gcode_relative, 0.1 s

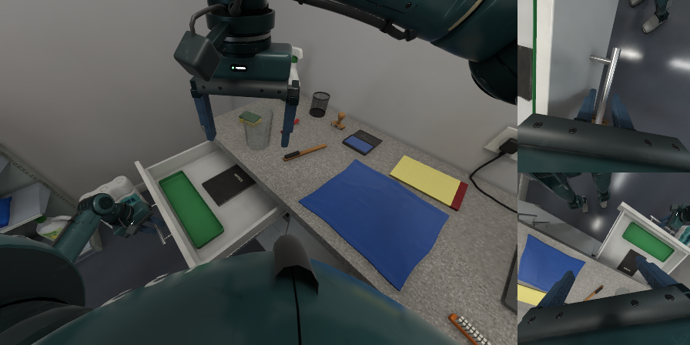R 347 63 488, 0 0 -100, 0 100 0, 110. L 355 418 38, 20 -33 -92, -68 63 -37, 28. Base. Head 8 48. Camera 108 11 669, 66 9 -74, 14 -99 0

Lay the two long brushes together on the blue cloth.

T2 G91 G1 X-4.1 Y3.9 Z18.0
